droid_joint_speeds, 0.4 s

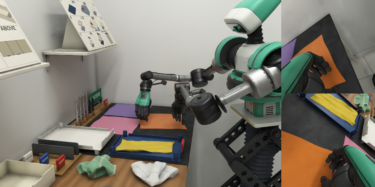R joints 33 51 -25 94 74 -85 -51, 469 -303 47, -9 -24 -97, 32 91 -26, 31, tips 16 30 123, 21 81 126, 4 71 125, -12 76 122, -28 78 109. L joints 66 1 -88 94 64 -60 -5, 288 -219 44, -1 7 -100, 9 99 7, 38, tips 15 -20 124, 21 -73 126, 4 -74 125, -12 -74 122, -27 -76 109. Torso joints 269. Base. Camera 582 1177 556, -5 -97 -25, -100 5 0

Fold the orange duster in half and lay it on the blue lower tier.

[-0.16, 0.08, 0.25, -0.31, 0.49, 0.02, -0.73, 0.57, 0.000, 0.000, 0.000, 0.000, 0.000, 0.000, 0.000, 0.003, 0.002, 0.000, 0.001, 0.003, 0.000, 0.003, 0.002, -0.03, -0.52, -0.01, -0.62, 0.05, 0.17, -0.16, 0.57, -0.001, 0.004, 0.000, 0.000, -0.004, 0.000, 0.000, 0.000, 0.000, 0.000, 0.000, 0.000, 0.000, 0.000, 0.000, -0.001, 0.000, 0.000, -0.002]
